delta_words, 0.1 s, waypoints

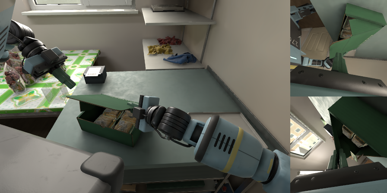R -57 359 410, -64 32 70, -16 83 -53, 7. L -251 260 411, 66 71 -24, 35 -1 94, 0. Base. Camera 503, 0 61 80, 100 1 0

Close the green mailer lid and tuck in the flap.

R right 1 down 1 away 1 tipaway 0 close 7 L right 72 up 1 near 29 tipaway 1 cw 1 tipleft 2 B500500500
